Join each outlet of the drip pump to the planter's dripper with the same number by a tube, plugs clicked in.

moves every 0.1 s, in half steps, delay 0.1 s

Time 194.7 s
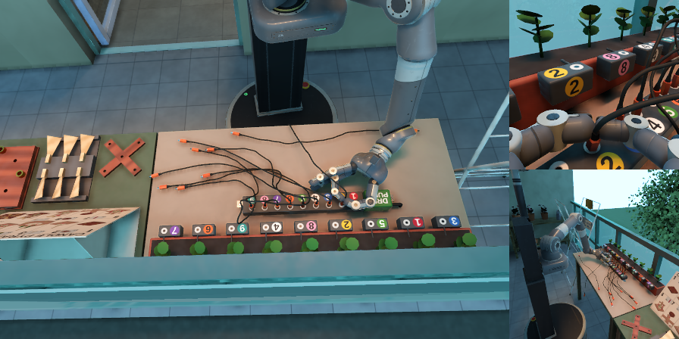C565 R547735328436521426424501565000t500488655i530599674m500510656r470598675e576629410

R497512503t500499500i500516491m500497500r500517490
R496504501501500502500t500493502i500516490m500506503r500520487
R496498501t500492502i500517488m500508503r500518487
R495496503t500492502i500515488m500509503r500513490
R495496503t500496501i500510492
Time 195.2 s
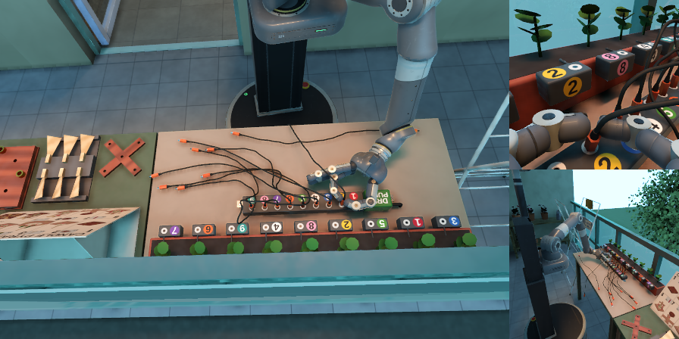C565 R546735328436521426425500566008t500483657i530615665m500514659r470617663e575628411

R497498503i500505495m500501501
Ri500502498m500499500r500501499
Rt500501500
hold
Rm500499499
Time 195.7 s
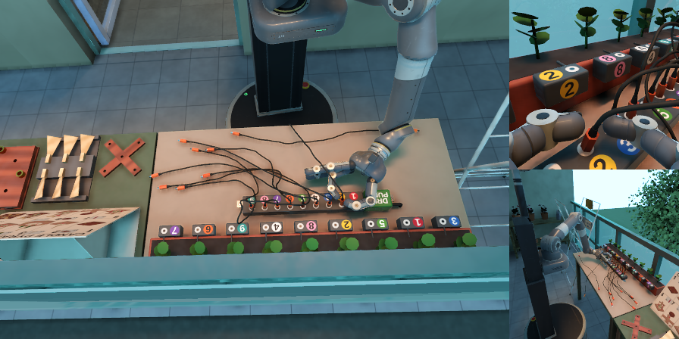C565 R545734329436521426424500566016t500479658i530625656m500518660r470624657e576627411

R501500504t500505501i500499501m500495500
R503502510t500504500
R501502510t500504500m500495500
R499502504t500499500m500495500
Rt500500499m500499499
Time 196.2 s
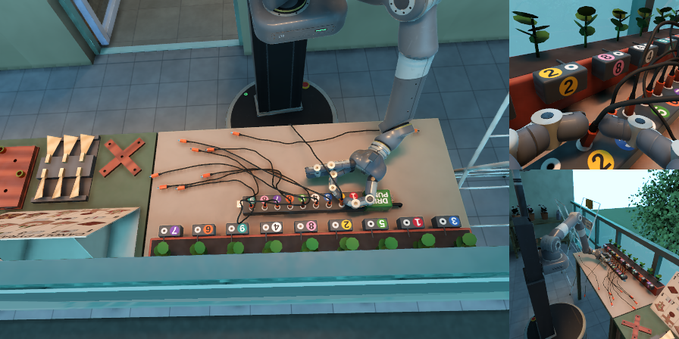C565 R546735330436521426424500565008t500483658i530625657m500514660r470625657e576627412

Rt500507496i500496503m500488493r500496503
Rt500514492i500493506m500479486r500493506
Rt500518490i500493506m500474482r500493506
R500502500t500517490i500492506r500492506
R499504496i500492506m500477484r500492506
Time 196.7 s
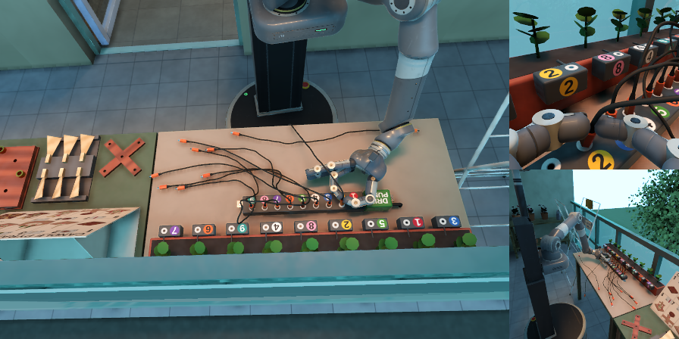C565 R546734330436520426424501565001t500484657i530619662m500509658r470619662e576627412

R500504494t500517491i500492506r500492506
R502506493i500492505r500492505
R502506493i500492505r500492505
R501508496t500516490i500492505m500476484r500492505
Ri500492504r500492505
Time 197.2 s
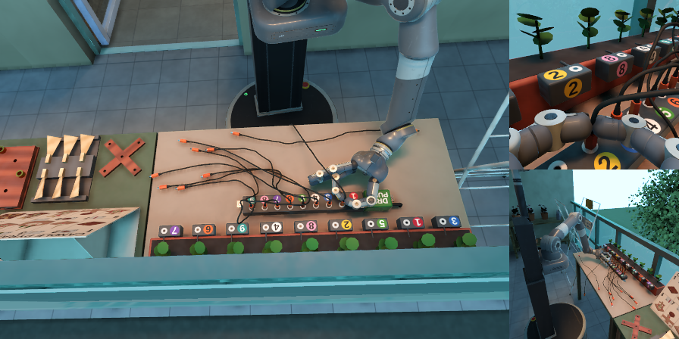C565 R547734329436521426425500566000t500486657i530607670m500508658r470607670e576628412

R500508500r500493504
hold
Ri500495502
hold
R500506500r500498501
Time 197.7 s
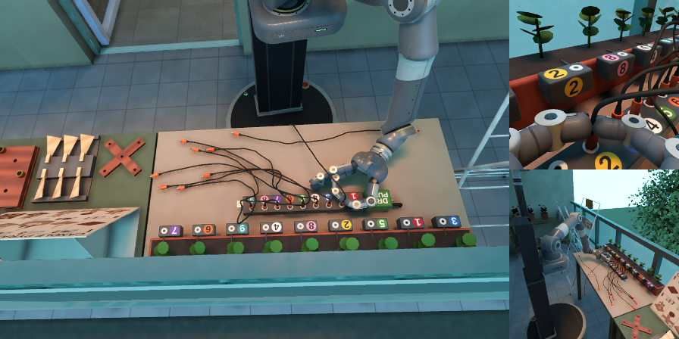C565 R547735328436521426424500566000t500486657i530598675m500508658r470599675e576628411

R498512499
R498516499
R498518499
R498524501
R499528504
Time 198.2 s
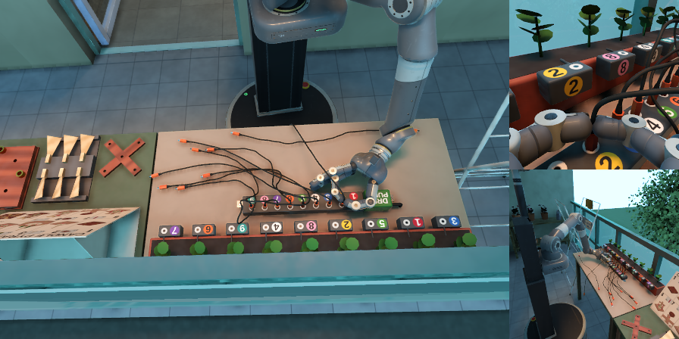C565 R546735328436520426424500565000t500486657i530595676m500509658r470597676e576629411

R501532504
hold
hold
R501522504
R501514502e497504495
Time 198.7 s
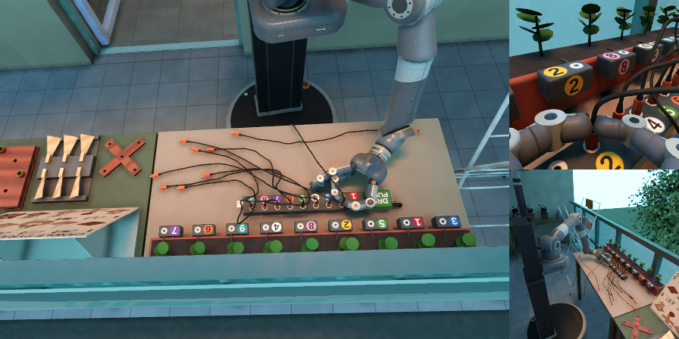C565 R547736328436520426424501565000t500486657i530595676m500509658r470597676e576630411

R500504500
R500498500
R500498500
R500498500
Rt500514492i500498501m500480487r500498500
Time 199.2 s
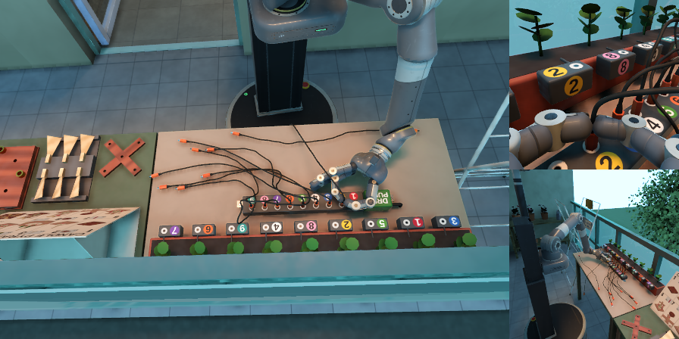C565 R547735328436521426424500566000t500486657i530595676m500509658r470597676e575628410

Rt500510494i500494502m500484491r500496501
Rt500509496i500495502m500487493r500497501
R499502498t500504497i500505498m500493496r500507497
R499504498t500496500i500521489m500504499r500517491
Rt500491501i500530482m500512501r500522487
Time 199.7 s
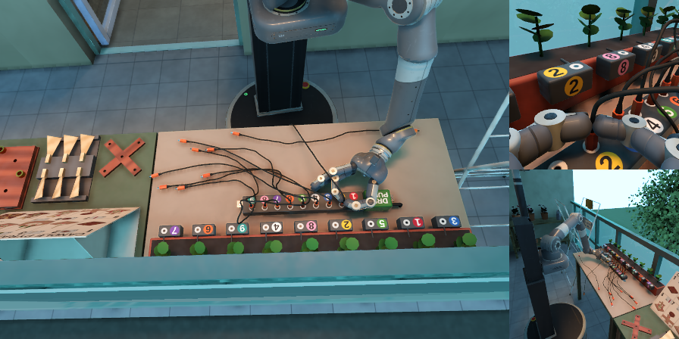C565 R547735328436520426424500566000t500486658i530592677m500509659r470595676e576629411

Rt500491500i500522486m500513501r500519488
Rt500492501i500514489m500511502r500515488
Rt500496500i500508494m500504501r500510492
Rt500499500
Rm500499500
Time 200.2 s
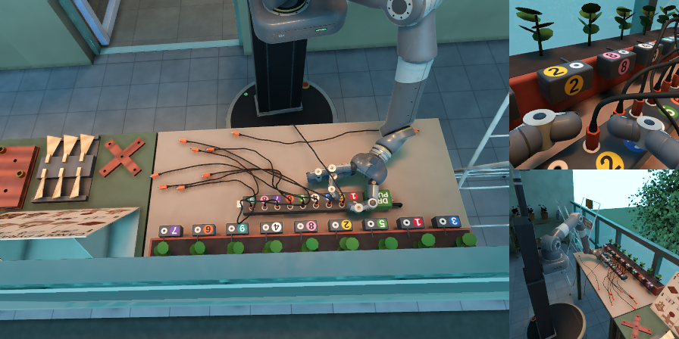C565 R547736328436521426424500566023t500476658i530622659m500523660r470622659e576629410

R501500502
R503498505
R506496509
R511494512
R516492514
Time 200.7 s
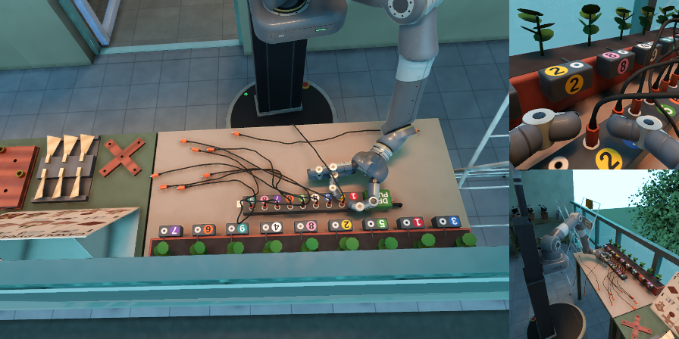C565 R548735329436521426424500565022t500476658i530625657m500522660r470625657e576628411

R524488523503500495500
R532484527504498491500
R544476528508494483500
R553474528512490476500
R553472530513490472500
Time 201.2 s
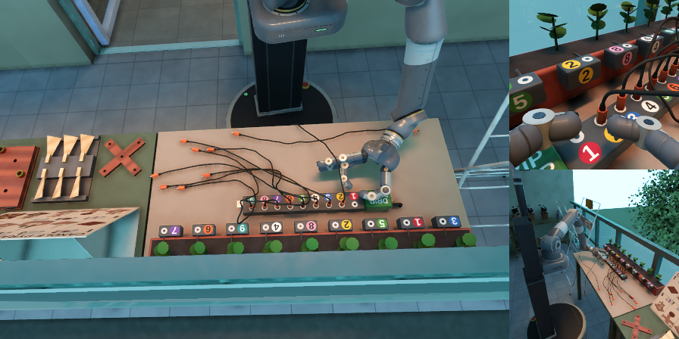C565 R556732335440528425423503563022t500476658i530625657m500522660r470625657e576620415

R550474534513490470500e460422514
R547476539515490469500
R545476544515490471500
R542478549513490472500
R538482552513490472500
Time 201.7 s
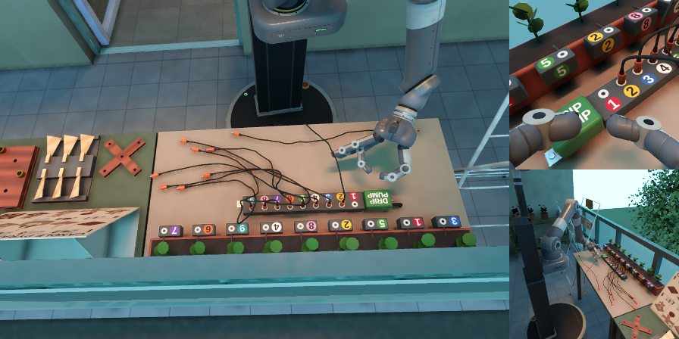C565 R572724347461554425420520556022t500476658i530625657m500522660r470625657e566599421

R533484547514492474500
R527486541510494477500
R521490532507496486500
R517494525505496495500
R510498514
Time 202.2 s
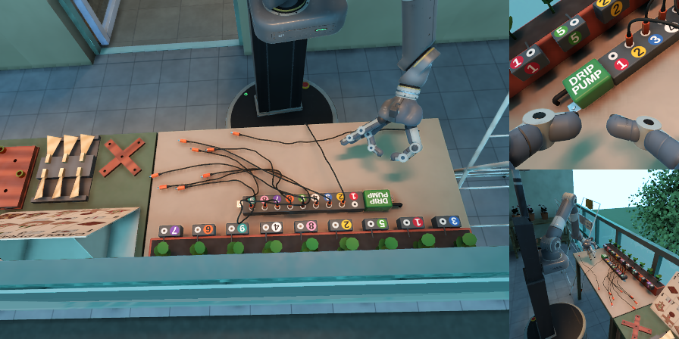C565 R579721358477566429421531553022t500476658i530625657m500522660r470625657e558586427

hold
hold
hold
hold
hold
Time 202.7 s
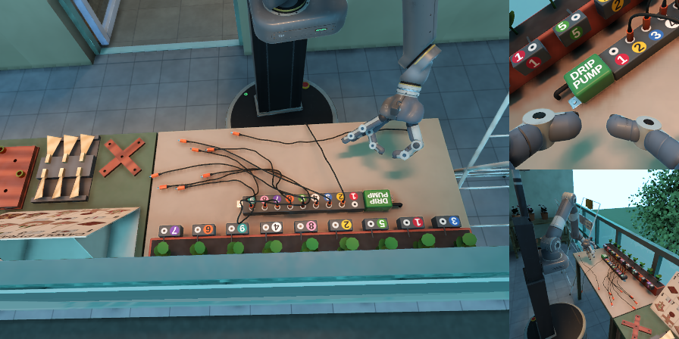C565 R581721359479567429421530553022t500476658i530625657m500522660r470625657e558585428

hold
hold
hold
R498498501499500498500
R491498506501496498500
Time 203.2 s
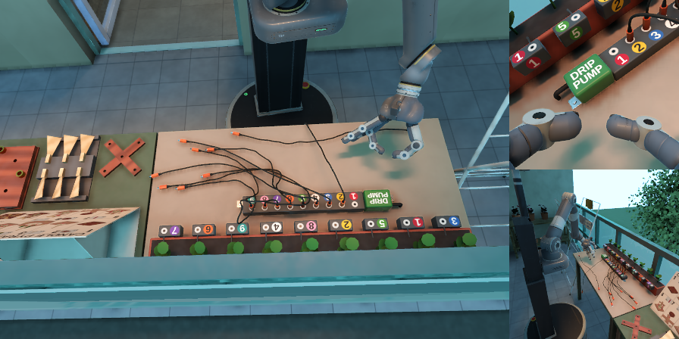C565 R581721359479567429421531553022t500476658i530625657m500522660r470625657e558585428

R483496515505492497500
R474494525511486495500
R466492529514480492500
R463492532518474491500
R464492530518470491500
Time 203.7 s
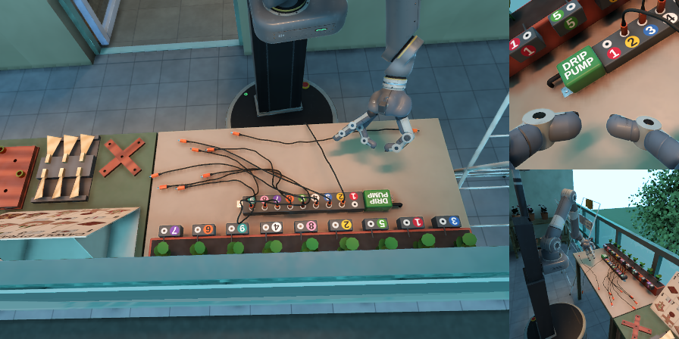C565 R575719365491574433416531545022t500476658i530625657m500522660r470625657e549578430

R473492517519470493500
R482490503519470495500
R479490499520468497500
R469490502520468499500
R461490508521470501500
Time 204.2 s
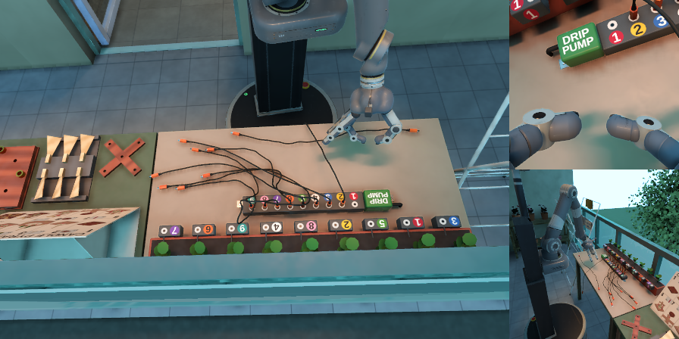C565 R569717369511584446408529526022t500476658i530625657m500522660r470625657e531570434

R452492514521470503500
R444496523520470507500
R437500529520472511500
R436508533522474513500
R435520537522476515500
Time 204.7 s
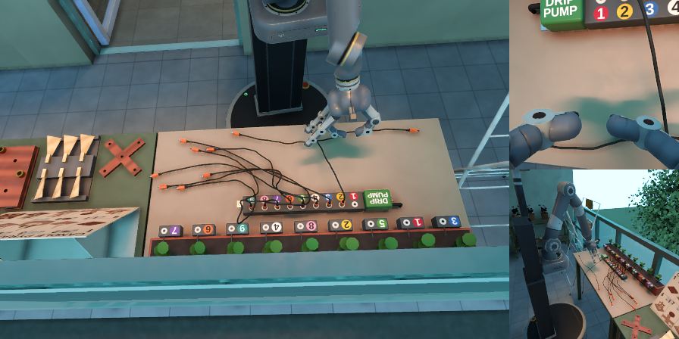C565 R553716376518594470402519501022t500476658i530625657m500522660r470625657e522565440

R437530537522478519500
R440540538522480521500
R444548548524482523500
R448552553524482523500
R455554549523484523500
